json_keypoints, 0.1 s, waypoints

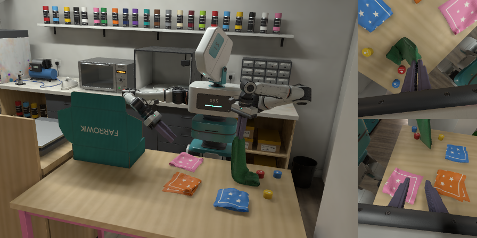R 398 -171 164, -1 76 -65, 100 1 -1, 41. L 377 176 217, -3 -5 -100, -62 -78 5, 4. Base. Camera 1768 224 747, -92 -24 -32, -27 96 4
{"right": {"points": [399.9, -262.5, 241.1, 367.7, -171.2, 164.0, 428.7, -170.5, 163.4]}, "left": {"points": [380.5, 181.9, 337.2, 369.7, 166.9, 218.0, 384.9, 185.9, 216.8]}, "base": [0.0, 0.0, 0.000]}

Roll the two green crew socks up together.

{"right": {"points": [399.9, -262.7, 241.1, 367.8, -171.4, 163.9, 428.8, -170.7, 163.4]}, "left": {"points": [408.3, 196.6, 405.8, 399.0, 177.8, 287.2, 408.4, 195.4, 285.4]}, "base": [0.1, 0.0, 0.000]}
